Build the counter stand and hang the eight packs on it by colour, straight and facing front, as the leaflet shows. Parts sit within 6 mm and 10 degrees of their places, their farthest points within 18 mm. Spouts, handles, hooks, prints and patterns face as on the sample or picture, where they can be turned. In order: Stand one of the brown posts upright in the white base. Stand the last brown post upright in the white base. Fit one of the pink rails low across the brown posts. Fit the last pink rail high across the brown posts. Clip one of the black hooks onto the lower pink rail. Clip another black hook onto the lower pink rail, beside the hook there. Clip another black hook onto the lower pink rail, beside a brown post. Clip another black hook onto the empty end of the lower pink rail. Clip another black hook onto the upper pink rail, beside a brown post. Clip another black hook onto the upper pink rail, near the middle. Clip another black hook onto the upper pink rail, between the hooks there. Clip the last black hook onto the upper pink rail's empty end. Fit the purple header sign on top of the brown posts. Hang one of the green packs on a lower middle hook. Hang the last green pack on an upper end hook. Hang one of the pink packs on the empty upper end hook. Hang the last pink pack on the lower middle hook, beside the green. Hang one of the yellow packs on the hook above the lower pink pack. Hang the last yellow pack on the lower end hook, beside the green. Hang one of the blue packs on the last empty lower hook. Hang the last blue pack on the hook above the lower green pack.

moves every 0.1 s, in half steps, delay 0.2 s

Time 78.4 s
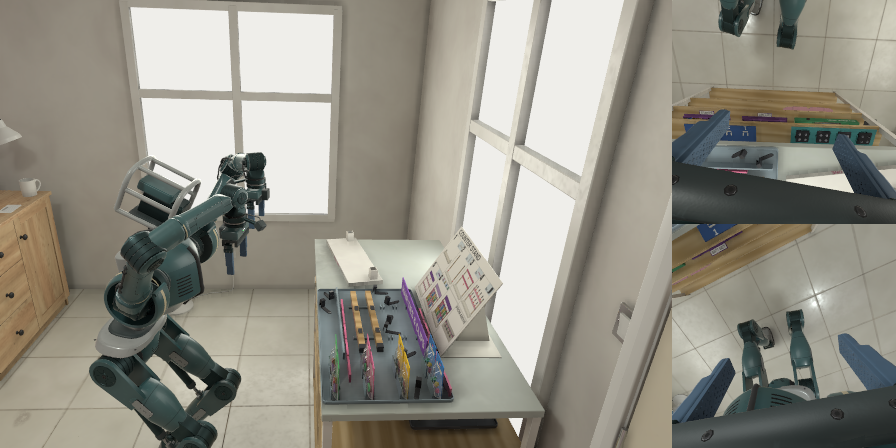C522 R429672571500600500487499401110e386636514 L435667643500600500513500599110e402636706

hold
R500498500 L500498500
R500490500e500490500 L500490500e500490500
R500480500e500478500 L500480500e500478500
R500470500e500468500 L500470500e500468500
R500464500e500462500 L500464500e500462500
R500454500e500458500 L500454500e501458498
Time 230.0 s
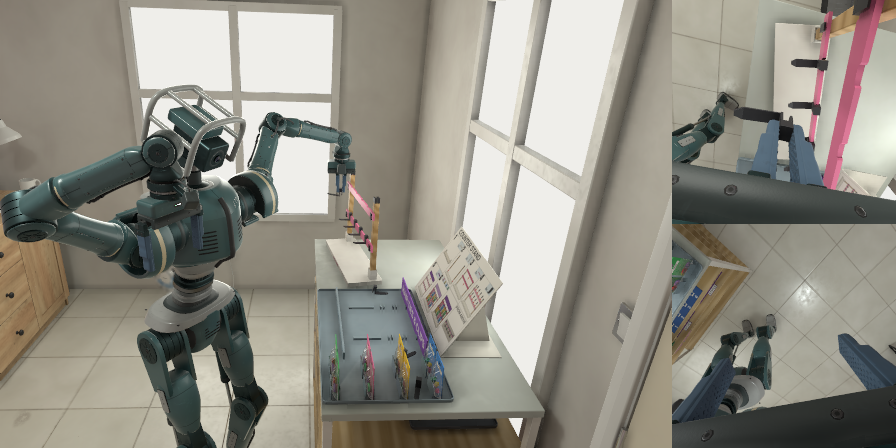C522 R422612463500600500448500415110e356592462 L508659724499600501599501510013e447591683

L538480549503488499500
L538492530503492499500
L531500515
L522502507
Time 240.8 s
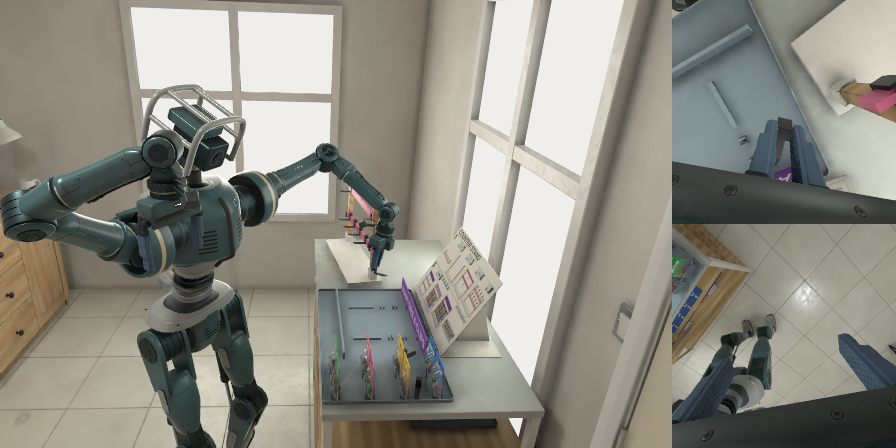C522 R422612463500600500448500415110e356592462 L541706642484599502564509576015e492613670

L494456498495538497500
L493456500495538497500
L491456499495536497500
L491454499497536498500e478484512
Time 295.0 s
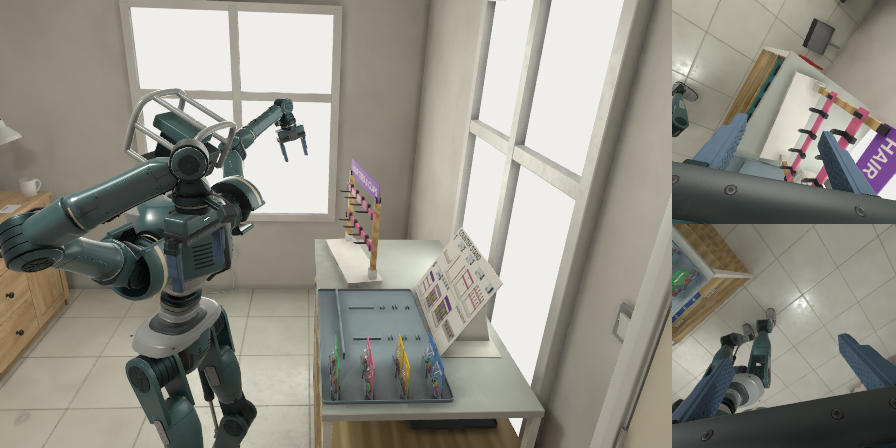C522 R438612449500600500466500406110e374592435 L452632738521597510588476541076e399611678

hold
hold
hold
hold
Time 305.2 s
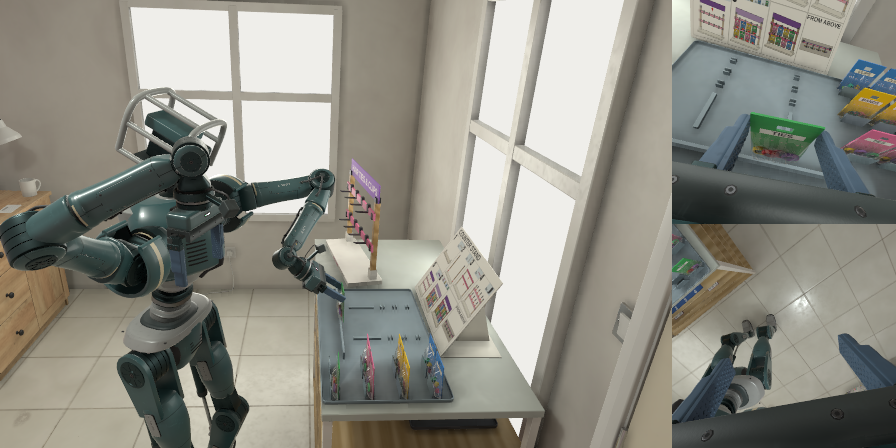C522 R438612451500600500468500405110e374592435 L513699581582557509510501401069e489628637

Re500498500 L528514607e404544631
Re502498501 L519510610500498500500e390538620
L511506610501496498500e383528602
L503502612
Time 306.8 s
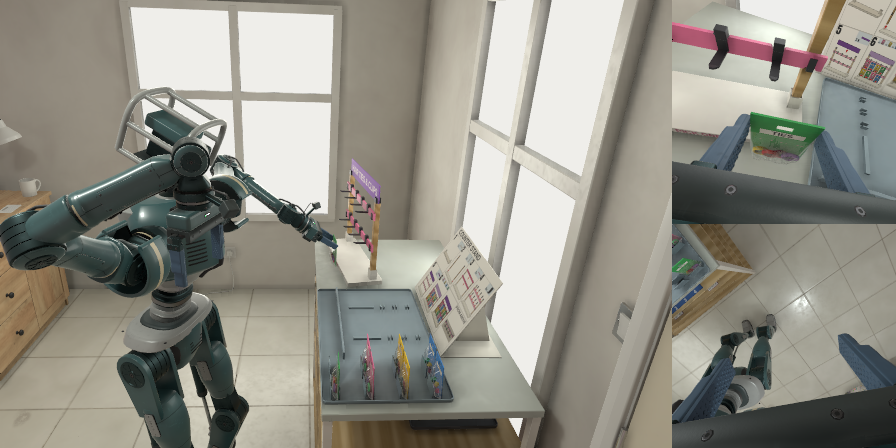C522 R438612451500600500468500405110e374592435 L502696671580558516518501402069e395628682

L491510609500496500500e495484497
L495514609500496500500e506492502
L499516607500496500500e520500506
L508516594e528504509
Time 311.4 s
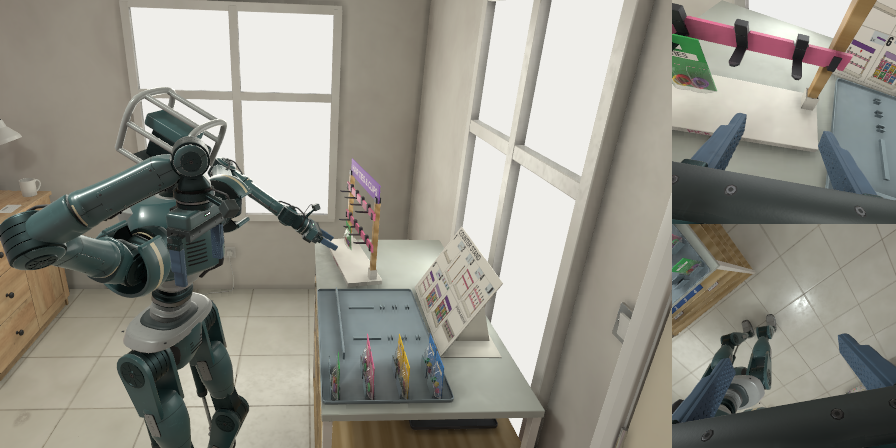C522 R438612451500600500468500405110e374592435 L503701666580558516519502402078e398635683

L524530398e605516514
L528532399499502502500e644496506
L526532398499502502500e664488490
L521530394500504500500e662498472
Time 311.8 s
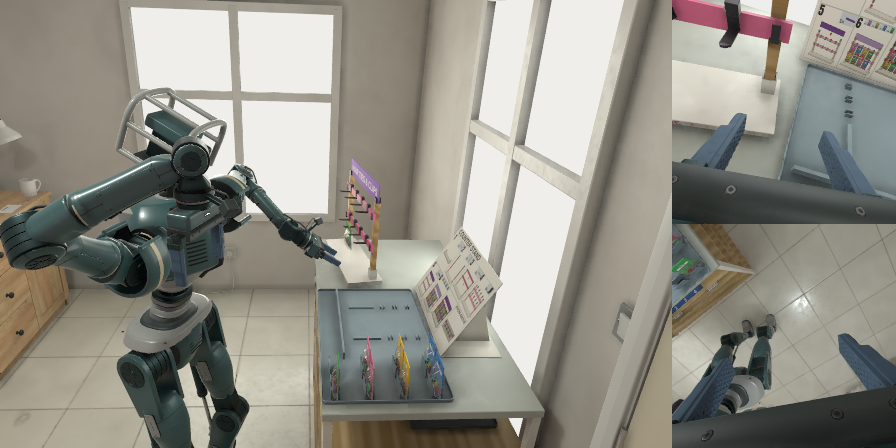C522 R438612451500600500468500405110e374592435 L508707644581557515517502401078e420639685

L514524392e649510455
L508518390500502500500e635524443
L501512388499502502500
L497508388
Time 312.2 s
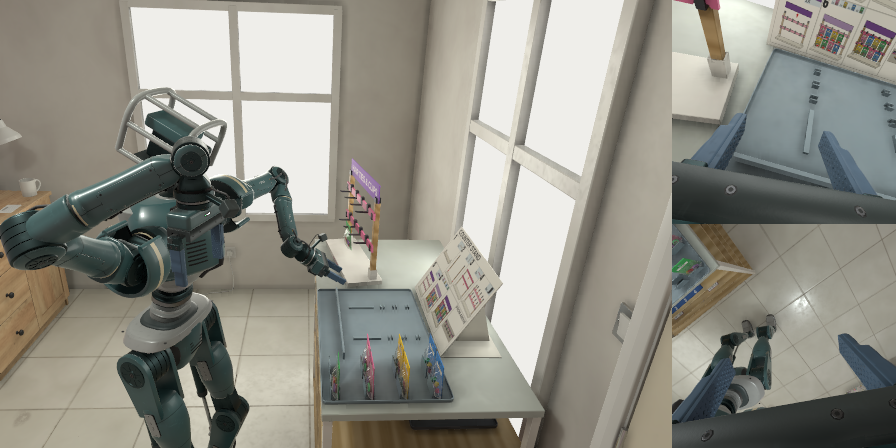C522 R438612451500600500468500405110e374592435 L512712622581557513515502401078e453641676

L490498391500502500500
L482494393500504500500
L476488391e580530404
L472484393500502500500e571530396
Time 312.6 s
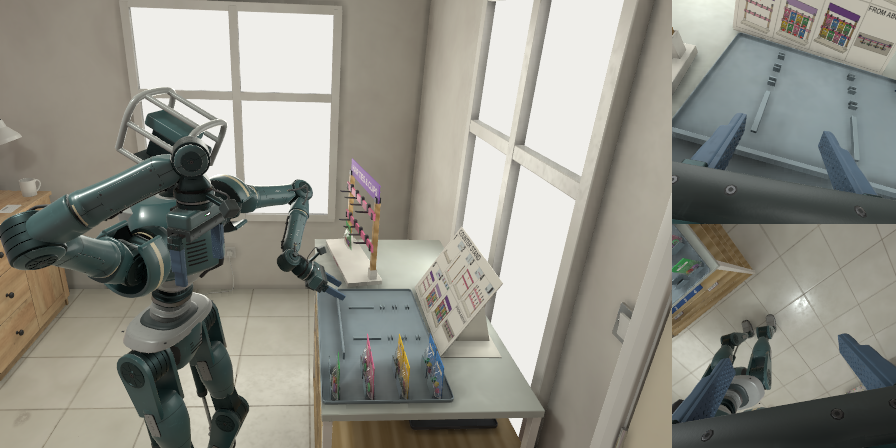C522 R438612451500600500468500405110e373592435 L510712598581557512513501401078e474648659

L469478394500504500500e560526391
L467480397500504500500e551518385
L470482396
L475486395500502500500
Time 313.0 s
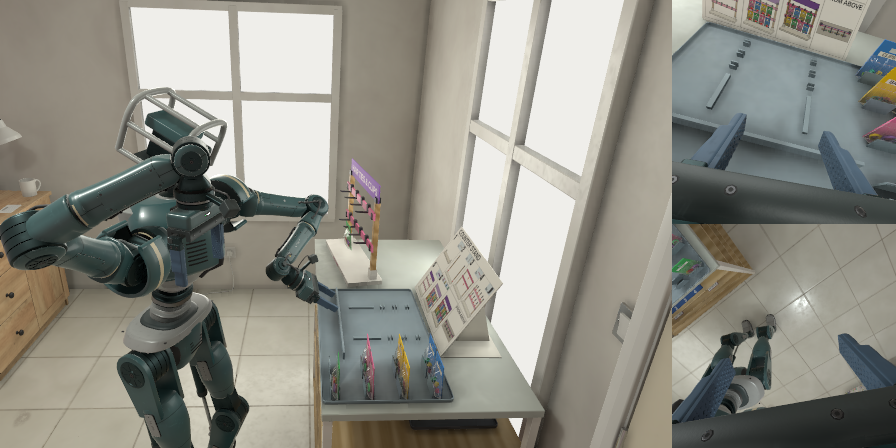C522 R438612451500600500468500405110e374592435 L503708576582557510511501401078e487654636

L482492393500504500500
L489498390
L491504389500504500500
L494506389
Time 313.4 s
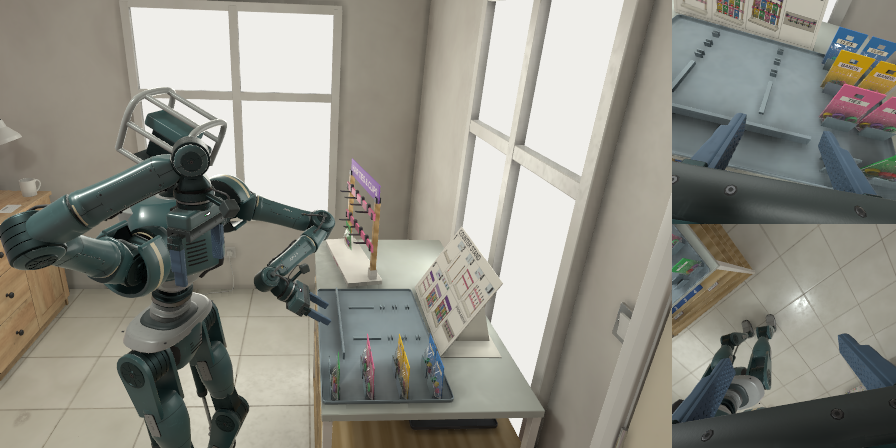C522 R438612451500600500468500405110e374592435 L499706553582556509509502400078e491659612

L496504392498504499500
L496504397
L496506404500504500500
L497506410
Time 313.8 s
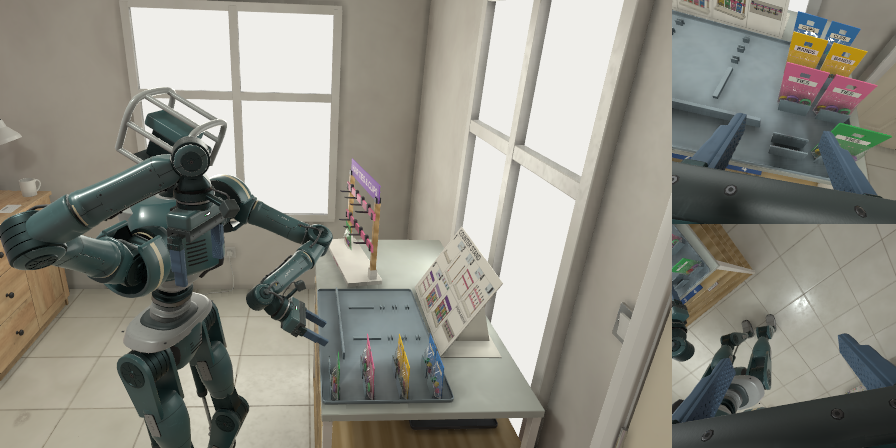C522 R438612451500600500468500405110e374592435 L498707530583556507508501400078e488662591

L498504422
L498502434
L498502456498504499500
L499502473
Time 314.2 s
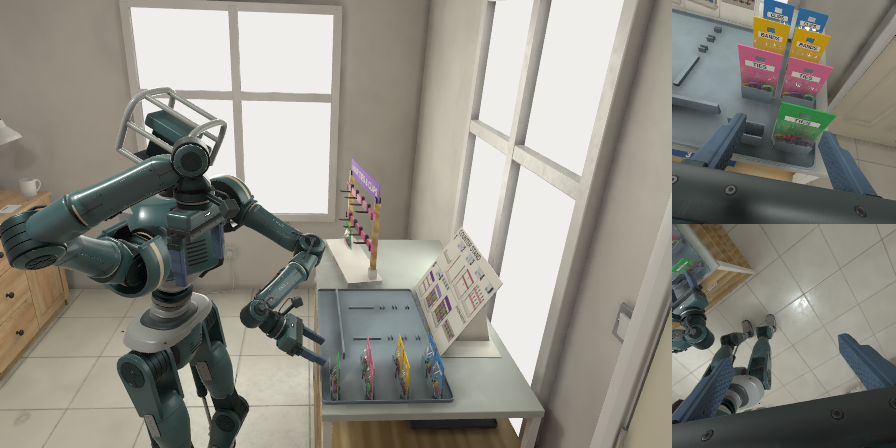C522 R438612451500600500468500405110e374592435 L498708513583556507507502400078e483663576

L500500488
hold
hold
L500500500
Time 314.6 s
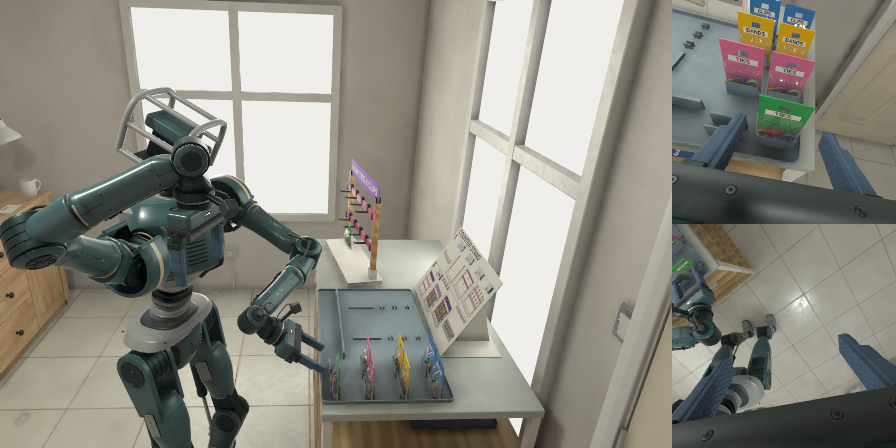C522 R438612451500600500468500405110e374592435 L497708509583556505505501400078e481663574

hold
L504502501501500503500
L510506499
L519512500501500503500
L528520501499502504500
L532522502
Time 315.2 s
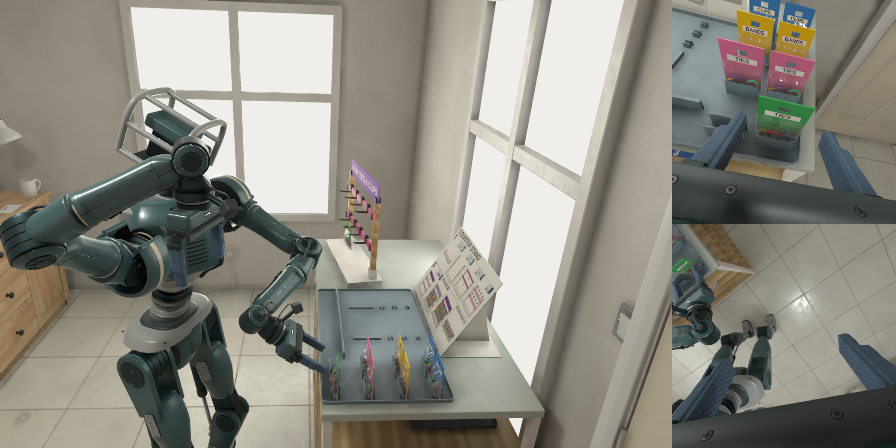C522 R438612451500600500468500405110e373592435 L499709509582557505505501400078e482663575

L532522502
L528518501
L521514502
L512510500
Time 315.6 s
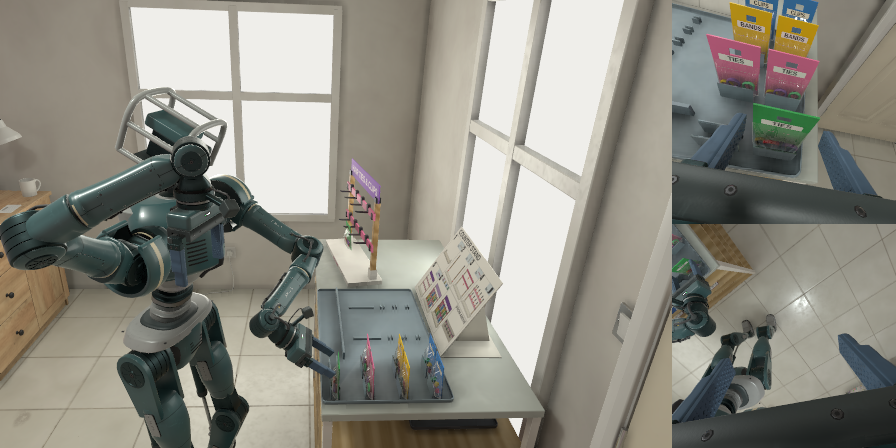C522 R438612451500600500468500405110e373592435 L505714510581558504504501400078e483664577

L506506502
hold
hold
L500500500500500500496
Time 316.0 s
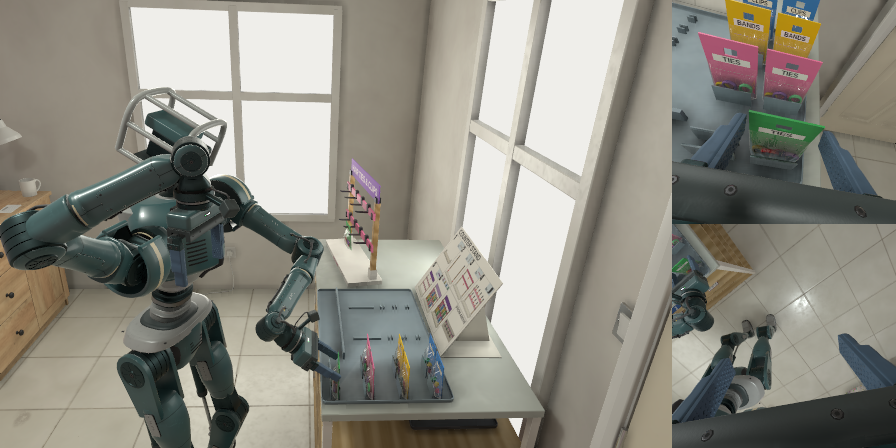C522 R438612451500600500468500405110e373592435 L508716510581558504504501400078e483664577

hold
L500500500500500500496
L500500500500500500496
hold
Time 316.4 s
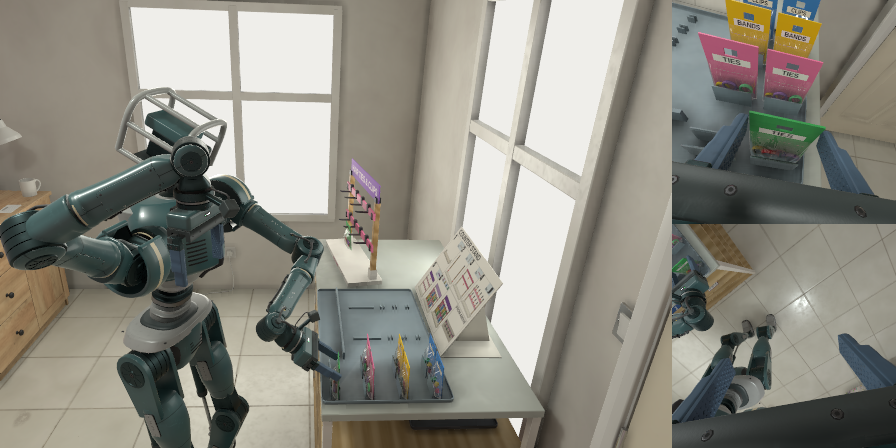C522 R438612451500600500468500405110e373592435 L508716510581558504504501400073e483664577

L500500500500500500496
hold
L500500500500500500496
hold
L500500500500500500506
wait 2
L500492500
L500482500
L500464500
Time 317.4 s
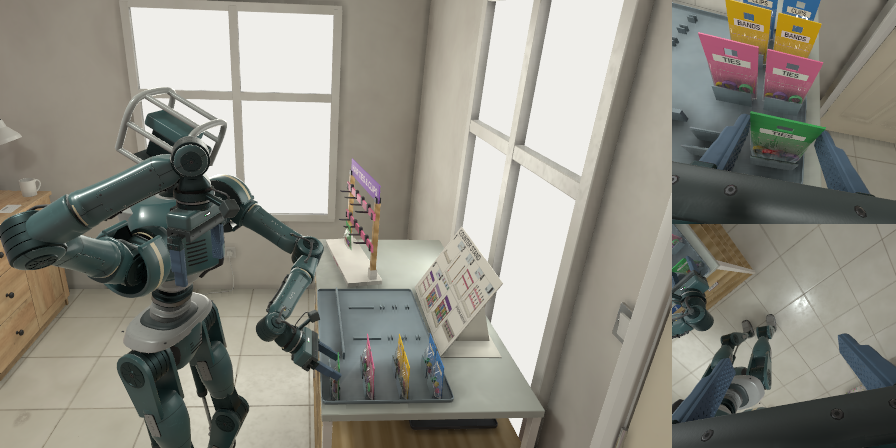C522 R438612451500600500468500405110e373592435 L508715510581558504504502400069e483664577

L502450501e513470502
L501442513
L500442529
L501450553502498501500
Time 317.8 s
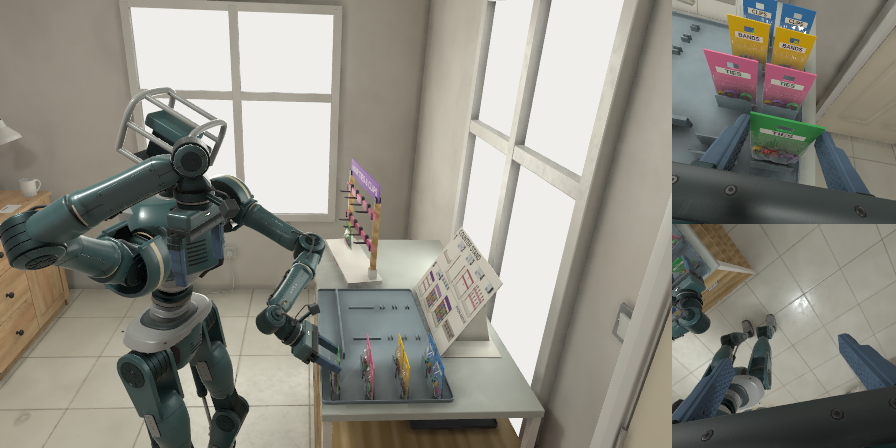C522 R438612451500600500468500405110e374592435 L508707510581558504504501400069e485658579

L500462577500496500500
L502470595500496500500
L501476604500496500500
L501480608500496500500
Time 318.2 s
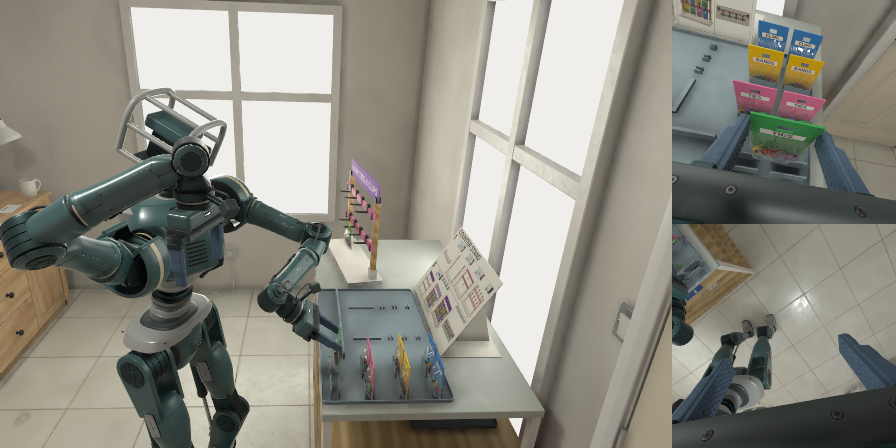C522 R438612451500600500468500405110e374592435 L508697523581559505505501400069e491654592

L501480608501494498500
L502480609
L505480609502496501500
L512482606502496501500
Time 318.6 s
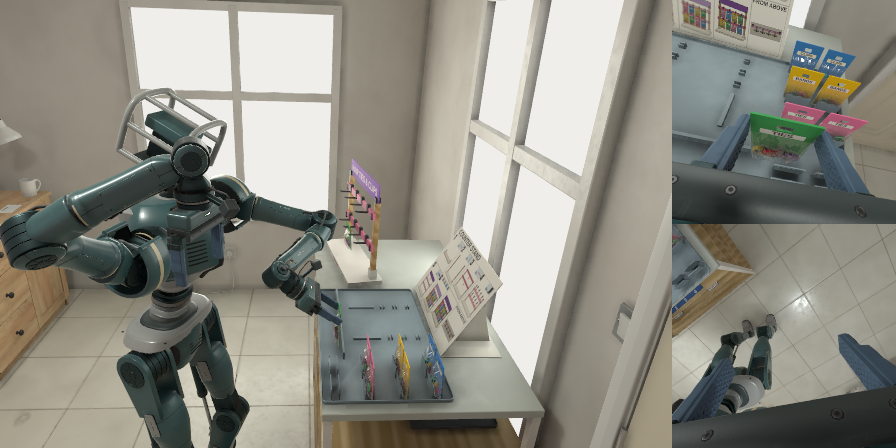C522 R438612451500600500468500405110e374592435 L508692545581558507508501400069e493651613

L521484602500494500500
L535488600501494498500e469468609
L542490600
L546490597500496500500
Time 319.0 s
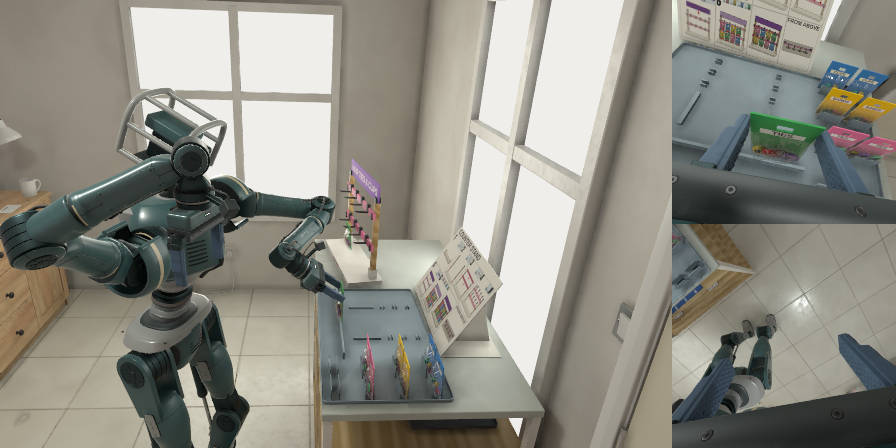C522 R438612451500600500468500405110e374592435 L511689568580559510511501401069e488646637

L546490597500496500500
L542488600500496500500
L536488602500496500500
L529486605
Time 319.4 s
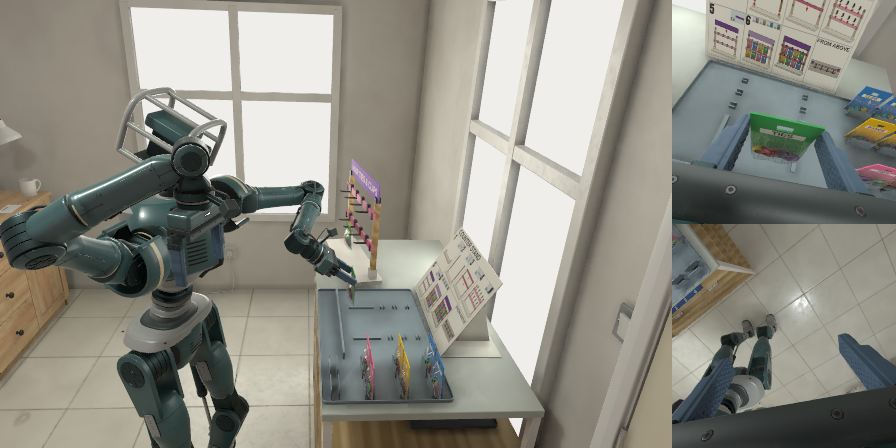C522 R438612451500600500468500405110e373592435 L521687589580559512514502401069e475641659

L522482605501496498500
L513480604
L505478606
L496476608500498500500
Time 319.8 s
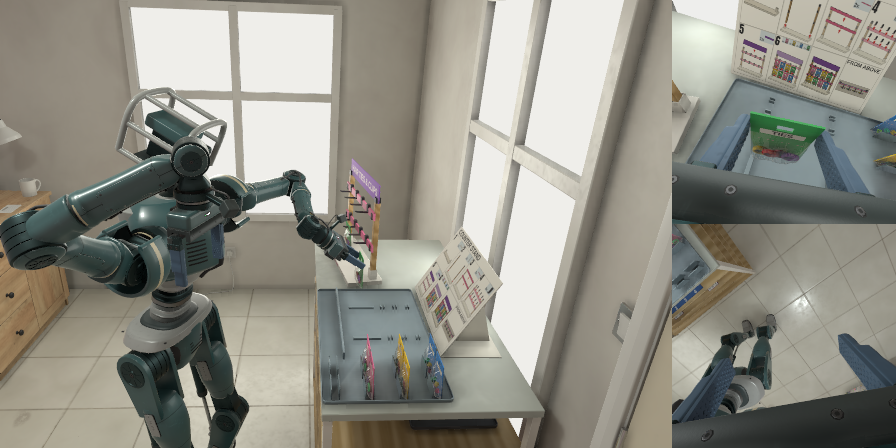C522 R438612451500600500468500405110e373592435 L527684611580559514516502401069e456638675

L489476605500496500500
L481474602e389496530
L473474599501496498500e388498522
L464472598e384500512
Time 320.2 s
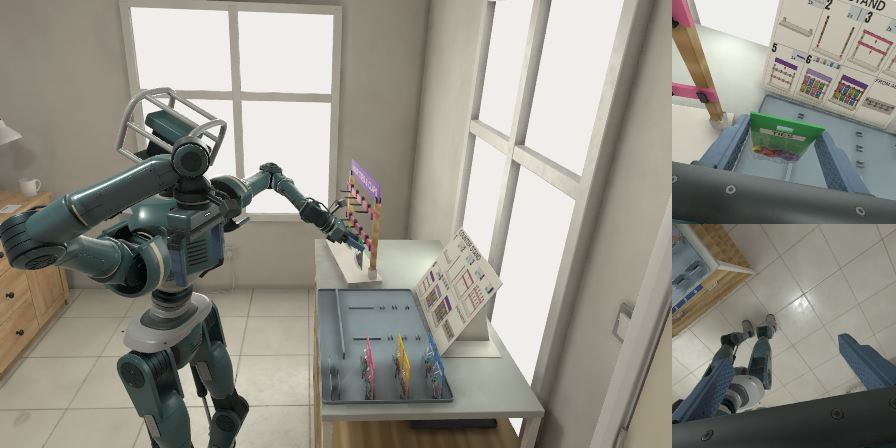C522 R438612451500600500468500405110e374592435 L525679634579559516518502402069e432635684

L458472597500496500500e388498503
L456472593500496500500
L458472590500496500500
L472476580500496500500
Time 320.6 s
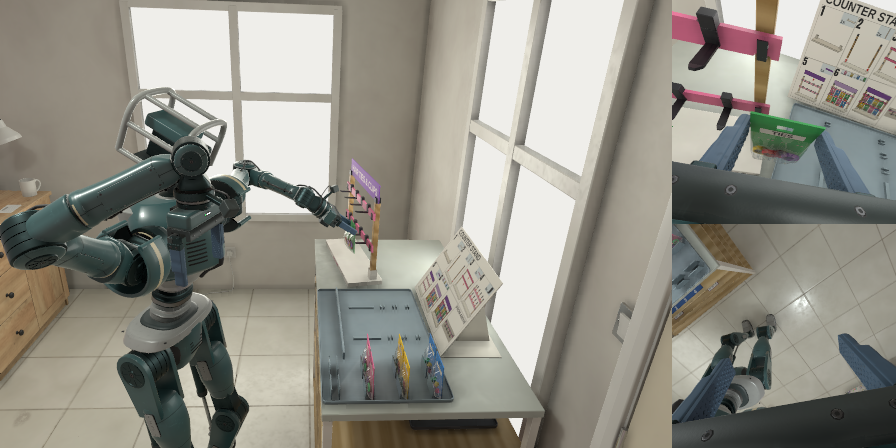C522 R438612451500600500468500405110e373592435 L517673654579559517520502402069e408635685

L490482566500496500500e462492492
L514490545e498496499
L527496528e518500505
L529498514
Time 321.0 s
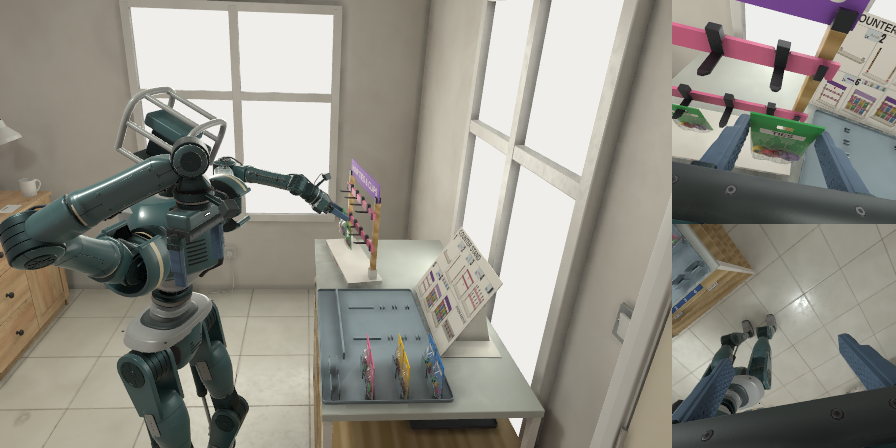C522 R438612451500600500468500405110e374592435 L513668670579558519523502403069e399632683

L521500509
L511502502
hold
hold
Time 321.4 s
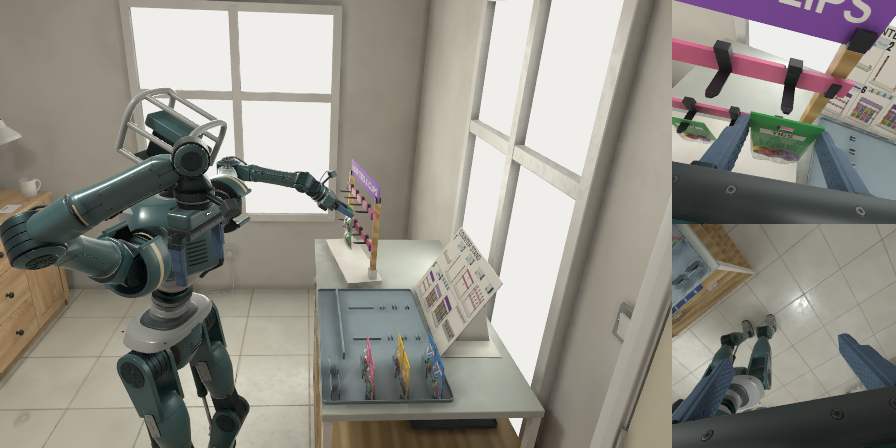C522 R438612451500600500468500405110e374592435 L518668673579559519523502403069e403632684

hold
L504500501
L508500503
L515502503
L521502504498500499500
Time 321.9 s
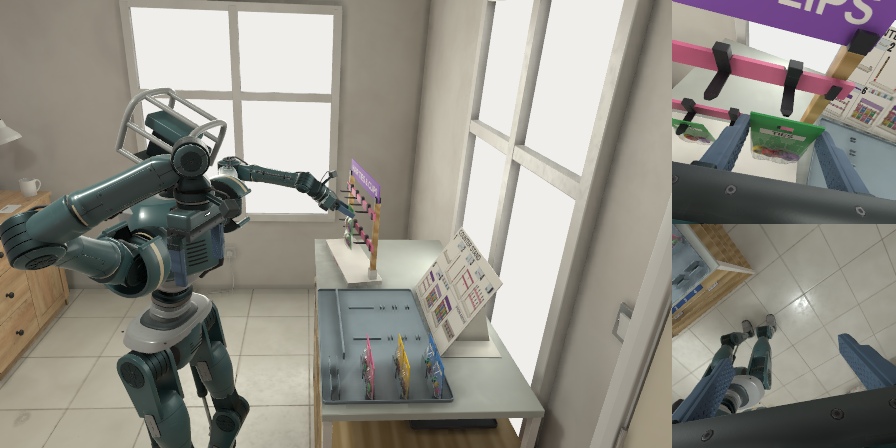C522 R438612451500600500468500405110e374592435 L519668673579559520523502403069e404632684

L524504506
L523506505
L522506507
L520506506
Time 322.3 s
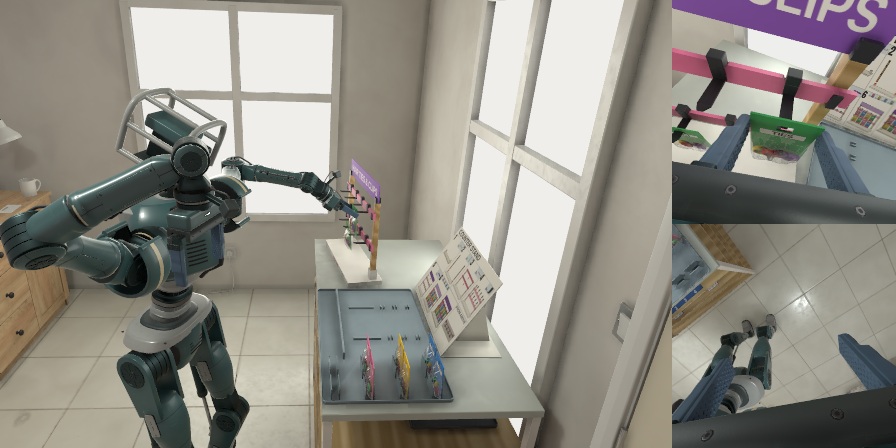C522 R438612451500600500468500405110e374592435 L523669674579558519523501403069e408632685

L517504504
L511502502
hold
L502500501
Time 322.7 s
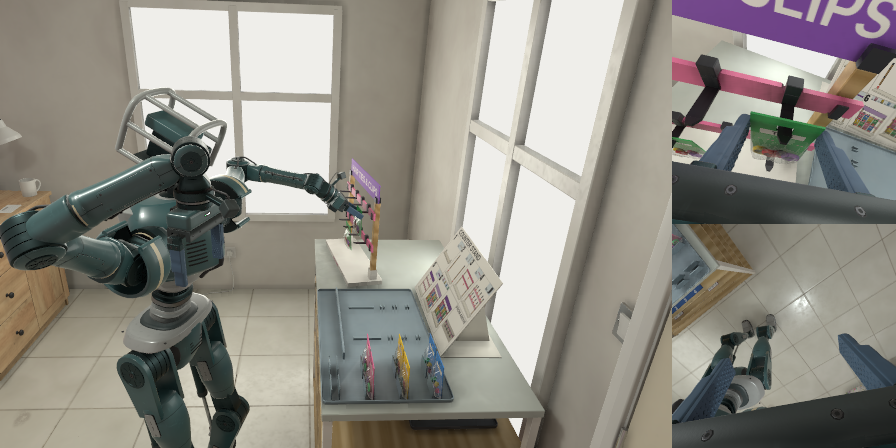C522 R438612451500600500468500405110e374592435 L527670675579558519523501403069e412632685

L500500500
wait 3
L500500500500500500510
L500500500500500500504
L497498501
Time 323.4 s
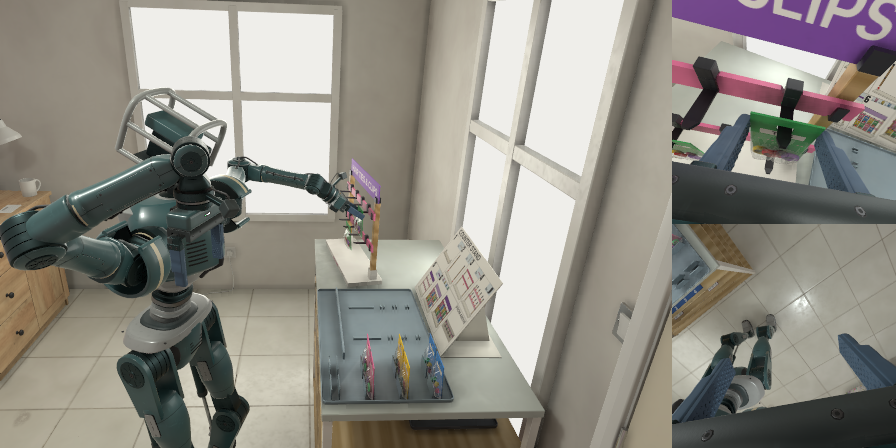C522 R438612451500600500468500405110e374592435 L527670675579558519523501403069e412632685

L494496498
L485492497e487504498
L474486492e475506498
L464484486
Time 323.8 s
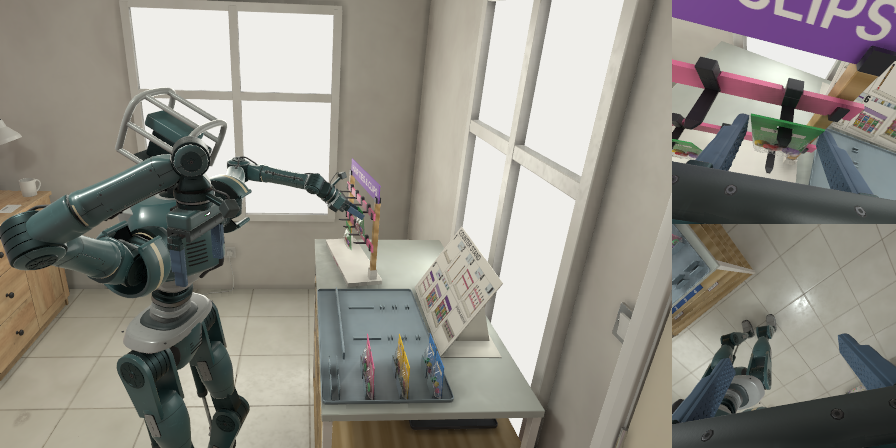C522 R438612451500600500468500405110e374592435 L526669675579558519523501403073e410633685

L457490474
L464502457501502498503
L478516438
L498528422499502497500e527514506
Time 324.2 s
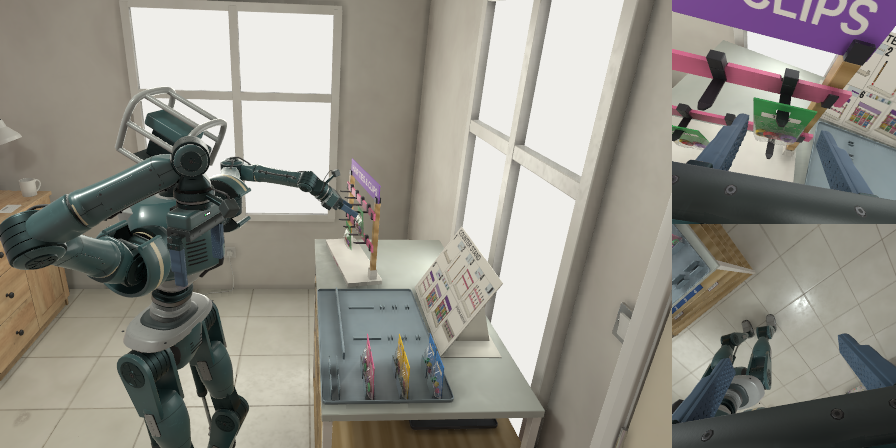C522 R438612451500600500468500405110e373592435 L519667671579558519523501403073e403633684

L518536411499504497500e561518509
L530538410499504497500e584514507
L536540409499504497500e599508503
L534542408501504498500
